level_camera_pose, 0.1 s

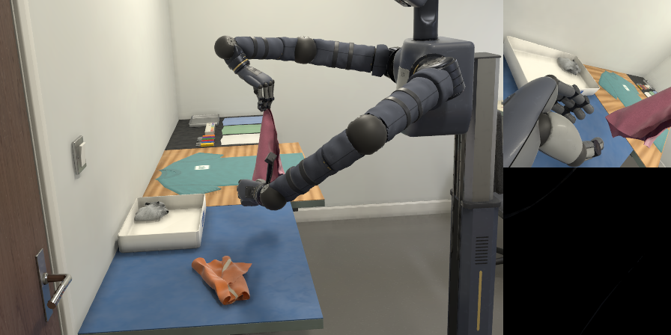R 27 320 1928, 9 98 15, 86 0 -51, 0, tips 14 44 124, 23 52 126, 4 47 125, -12 47 121, -28 49 109. L -8 526 1740, 30 24 92, 95 0 -31, 35, tips 15 -22 124, 21 -72 125, 4 -71 125, -12 -71 121, -27 -74 109. Base. Camera 748, -1 26 97, 100 6 0
R507580732509598515586500449000t500500500i500500500m500500500r500500500l500500500 L498632685530524592595500469035t500500500i500500500m500500500r500500500l500500500 B500500500

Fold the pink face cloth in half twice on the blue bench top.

Rt503516493i497485494m501496498r500501500l500501500 L498632685530524592595500469034m500501500
